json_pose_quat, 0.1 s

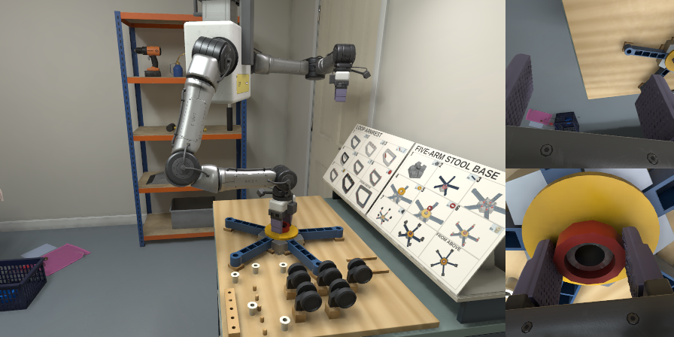R 288 -268 906, 0 0 -100, 39 92 0, 55. L 470 130 1311, 0 0 -100, 0 -100 0, 94. Base. Camera 383 -1243 1406, -19 94 -29, 98 20 1
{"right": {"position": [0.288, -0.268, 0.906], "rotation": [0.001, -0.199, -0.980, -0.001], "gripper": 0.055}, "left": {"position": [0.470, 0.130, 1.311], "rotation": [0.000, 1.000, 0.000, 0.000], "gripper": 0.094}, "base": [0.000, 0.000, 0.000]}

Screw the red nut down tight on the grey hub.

{"right": {"rotation": [0.001, -0.422, -0.906, -0.001], "gripper": 0.045}, "left": {"position": [0.470, 0.130, 1.312]}}
